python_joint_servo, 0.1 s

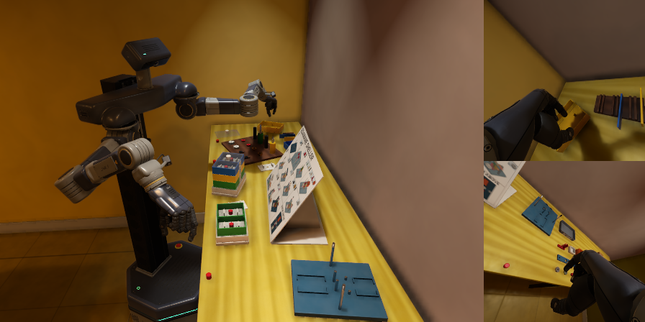R joints 70 87 -58 73 71 -81 -15, 546 -502 243, 3 -24 -97, 99 14 -1, 39, tips 15 9 124, 15 84 125, 6 43 74, -10 40 66, -22 39 60. L joints 29 91 87 75 -65 -56 -37, 314 751 149, 3 11 -99, -27 -96 -12, 13, tips 15 -27 124, 15 -66 126, 7 -44 74, -10 -40 66, -22 -39 60. Torso joints 562. Base. Camera 998 -1007 795, -40 79 -46, 89 45 -2
right.servo_j([1.219, 1.525, -1.015, 1.270, 1.245, -1.410, -0.261])
right.gripper.move(0.039)
right.move_thumb(0.015, 0.009, 0.124)
right.move_index(0.015, 0.084, 0.125)
right.move_middle(0.006, 0.043, 0.074)
right.move_ring(-0.010, 0.040, 0.066)
right.move_little(-0.022, 0.039, 0.060)
left.servo_j([0.504, 1.584, 1.517, 1.313, -1.141, -0.979, -0.641])
left.gripper.move(0.013)
left.move_thumb(0.015, -0.027, 0.124)
left.move_index(0.015, -0.066, 0.126)
left.move_middle(0.007, -0.044, 0.074)
left.move_ring(-0.010, -0.040, 0.066)
left.move_little(-0.022, -0.039, 0.060)
torso.move(0.562)
base.move(0.000, 0.000, 0.000)

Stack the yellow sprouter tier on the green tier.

right.servo_j([1.219, 1.525, -1.015, 1.271, 1.245, -1.410, -0.260])
right.move_index(0.015, 0.083, 0.125)
right.move_little(-0.021, 0.039, 0.060)
left.servo_j([0.610, 1.513, 1.516, 1.141, -1.221, -0.863, -0.397])
left.move_thumb(0.015, -0.027, 0.125)
left.move_index(0.016, -0.066, 0.126)
left.move_little(-0.021, -0.039, 0.060)
